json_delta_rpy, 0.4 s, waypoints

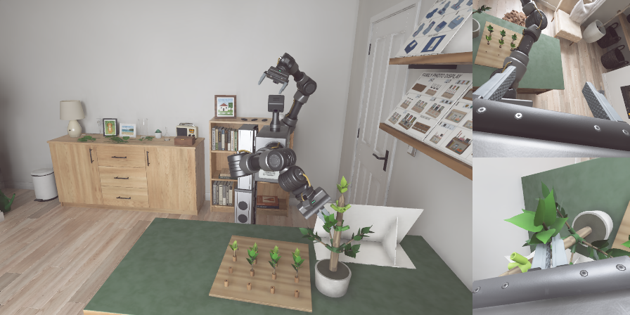R 333 -787 1113, 69 -1 -72, -69 -28 -66, 5. L 29 -176 1532, -32 -74 -59, -93 13 35, 110. Base. Camera 211 -1751 1627, -21 93 -29, 97 23 1

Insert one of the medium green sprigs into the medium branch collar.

{"right": {"position": {"x": 8.2, "y": 16.5, "z": -15.9}, "grip": 0.00}, "left": {"position": {"x": 0.1, "y": 0.2, "z": 0.5}, "rotation": {"roll": 0.3, "pitch": 0.1, "yaw": 0.3}}, "base": {"forward": 0.0, "left": 0.1, "turn_left": 0.0}}
